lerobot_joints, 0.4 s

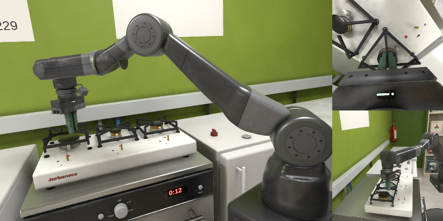R joints -37 61 32 0 88 7, 665 376 989, 0 0 -100, -50 86 0, 6. Torso joints 444. Base. Camera -159 528 1215, 80 -56 -23, -58 -81 -7
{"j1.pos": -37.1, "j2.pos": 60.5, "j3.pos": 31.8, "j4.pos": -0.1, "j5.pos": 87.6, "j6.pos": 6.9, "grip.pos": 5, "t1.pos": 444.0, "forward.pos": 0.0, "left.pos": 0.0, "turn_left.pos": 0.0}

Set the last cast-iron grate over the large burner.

{"j1.pos": -36.9, "j2.pos": 60.4, "j3.pos": 32.1, "j4.pos": -0.1, "j5.pos": 87.3, "j6.pos": 6.7, "grip.pos": 0, "t1.pos": 444.1, "forward.pos": 0.1, "left.pos": 0.0, "turn_left.pos": 0.0}
